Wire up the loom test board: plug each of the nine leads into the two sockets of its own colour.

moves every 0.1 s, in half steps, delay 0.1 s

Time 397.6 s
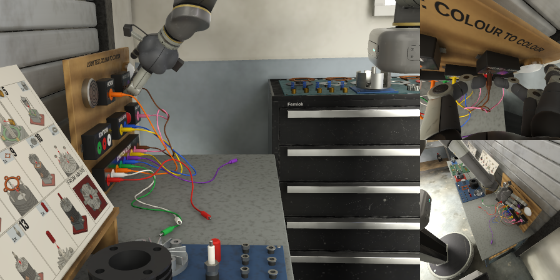C514 R448540560438564545517455588015t500480658i530618662m500518660r470618662e542429477

R502512502520508516500t500504500i500507495m500496500r500507494
R498510502522506518500t500505500m500495500r500503497
R496506504520506516500t500505500m500495500
R498504506514504510500t500504500m500500499
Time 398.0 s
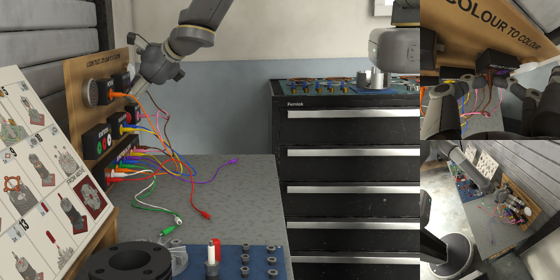C514 R447542561434550556527446580008t500483658i530625657m500514660r470624657e542450457

Rt500502498i500499501m500495497
Rt500510493i500496503m500481488r500495504
Rt500517487i500493506m500469478r500493506
Rt500521485i500493506m500467475r500492506
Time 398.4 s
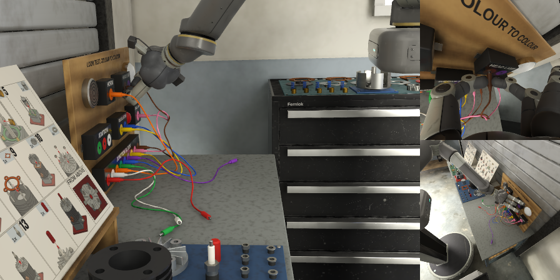C514 R447542561434548558528444578004t500484657i530621660m500512658r470621660e542455454

Rt500522485i500492506m500467476r500492506
Ri500492506r500492506
Ri500492506m500467475r500492505
R498498502i500492505r500492505
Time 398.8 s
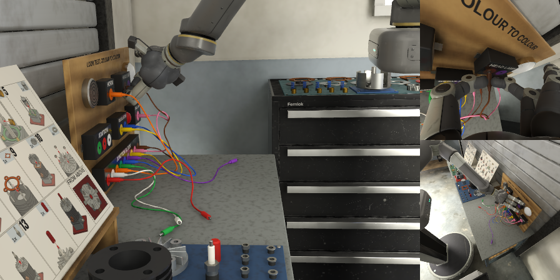C514 R447542561434547558528444578004t500484658i530612667m500511659r470612667e542455454

R498496500i500492505r500492505
R496496498t500513492i500498502m500480488r500498502
Rt500501499i500505497m500497499r500504498
Rt500499500m500501500
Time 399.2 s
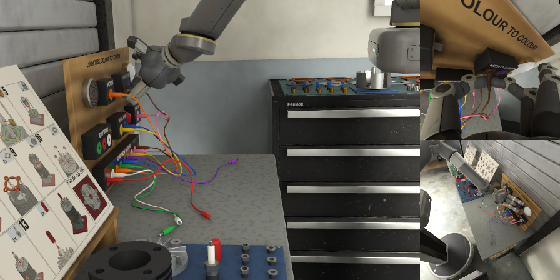C514 R447542560434548558528444578004t500484658i530608670m500511660r470607670e543455454

Rt500497500m500503500r500504497
Rt500496500m500504500
Rt500496500
R500500500i500501499m500504500r500501499
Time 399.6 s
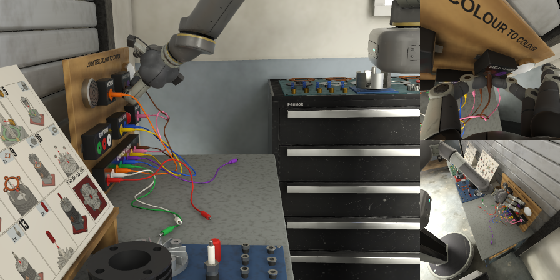C514 R447541560434547558528444578011t500480658i530612667m500515660r470611667e543455454

Rt500499500i500507495r500507495
Ri500510492r500509493
Ri500510492r500509494
R502502500500500502500i500506495r500507495
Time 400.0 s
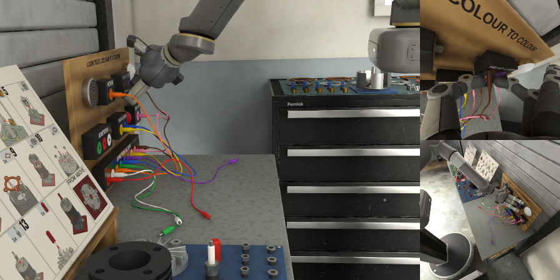C514 R447541560434547558528444578015t500479658i530619662m500518660r470619661e543455454

R504504502500500508500r500505496
R504504502500500512500t500505500i500504496m500495500r500503497
R500504502502500512500
R500504502502500508500t500505500
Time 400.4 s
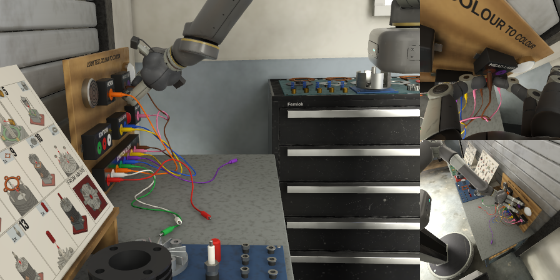C514 R447542561431542558532446578009t500482658i530624658m500515660r470624657e543461452

Rt500501500m500499500
Rt500506496i500498502m500488493r500498502
R498500502t500514490i500493506m500475483r500495505
Rt500521485m500466473r500493506
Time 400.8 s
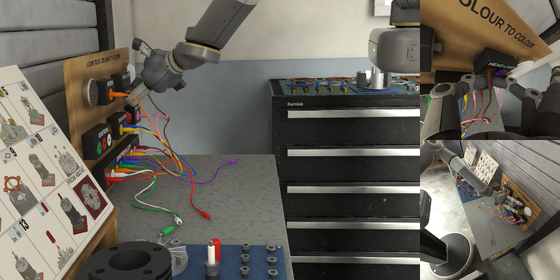C514 R447542561430541558533446578005t500484657i530622659m500512659r470623658e543462451

Ri500492506m500468475r500492506
Rt500522485i500492506m500468476r500492506
Ri500492506r500492506
R500498500500500498500i500492505r500492505
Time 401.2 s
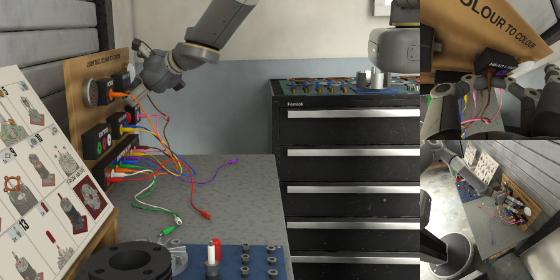C514 R447542561430541558533446578004t500484657i530613666m500511659r470614666e543462451

R500496502498500484500i500492505r500492505
R500490502496498466500i500492505r500492505
R498488504496498464500i500492505r500492505
R494490504i500492505r500492505
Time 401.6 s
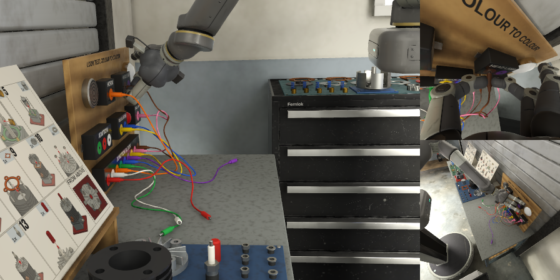C514 R447542561439555557521442579004t500484657i530604672m500511659r470604672e542446460

R488494504498500494500
R484494504
R480496504
R480496504500500502500
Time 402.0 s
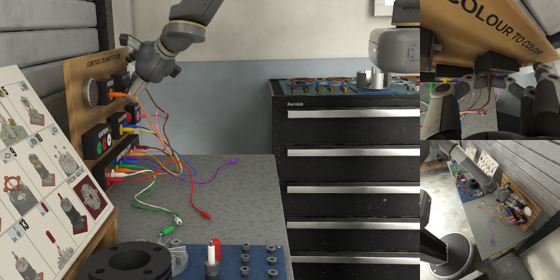C514 R446542561441557556519442579004t500484657i530598676m500511658r470599675e541443463

R478494504
R474494506
R472494506
R470494504
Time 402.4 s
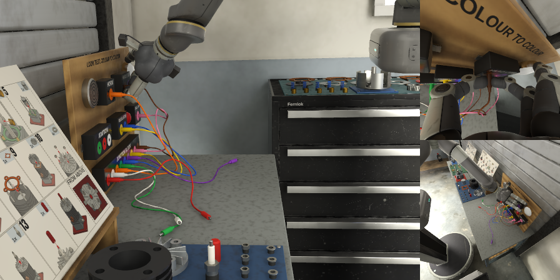C514 R446542561441557556519442579004t500484657i530598676m500511658r470598675e540444464

R476494504
R488494502
R496494500
R500494500
R502494500
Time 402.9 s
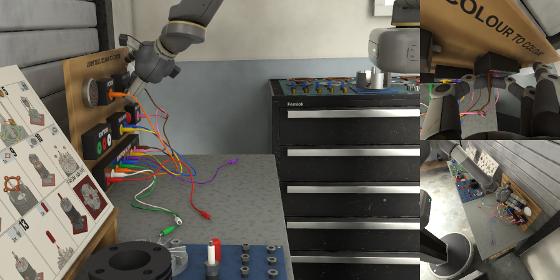C514 R446542561440557556519442579004t500484657i530598676m500511658r470598675e541443463

hold
hold
R502500500500500500500
hold
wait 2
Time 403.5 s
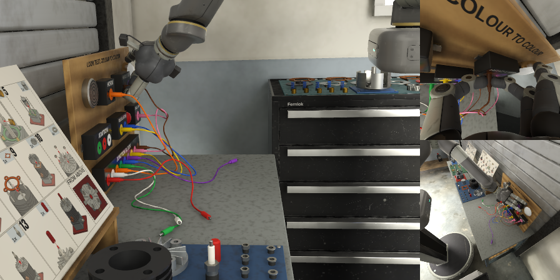C514 R446541561440557556519442579004t500484658i530598676m500511659r470598675e541443463

R502498500t500515490m500477485
R502496500t500504498m500494497
Rt500499500m500501500
Rt500498500m500502500
R500498500t500497500m500503500
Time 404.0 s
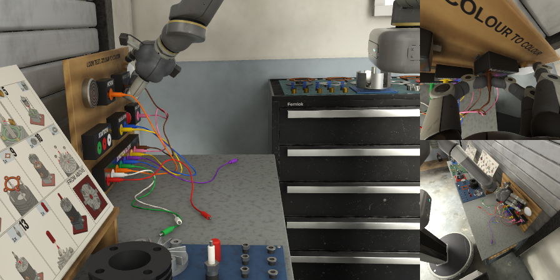C514 R446541561440557556519442579008t500482658i530598676m500513659r470598675e541443463

Rt500496499m500503499
hold
Ri500502499m500502500r500502499
Rt500499500i500514492m500502501r500514492
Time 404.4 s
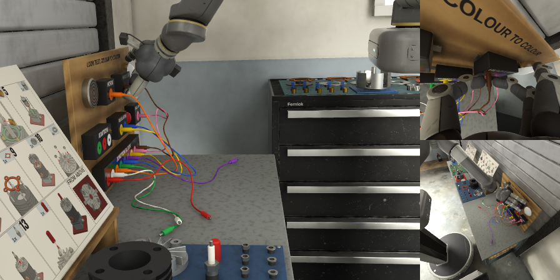C514 R446541561440557556519442579014t500479657i530598676m500516659r470599675e541443463

Rt500501500i500519487r500519487
Ri500518488r500518488
R502500500i500513490m500501501r500510492
R504498500i500510492
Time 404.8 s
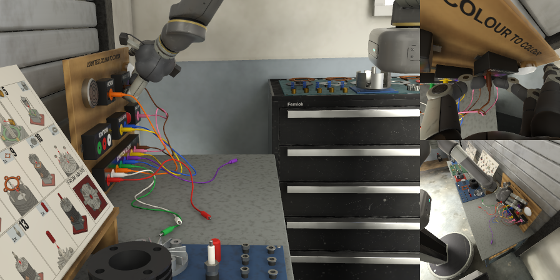C514 R446541561440557556519442579014t500480657i530619662m500517660r470616665e541443463

R506494496t500500501r500505496
R512486490i500504496r500505496
R522476484r500505496
R528474474502496498500t500499500m500502500r500505496
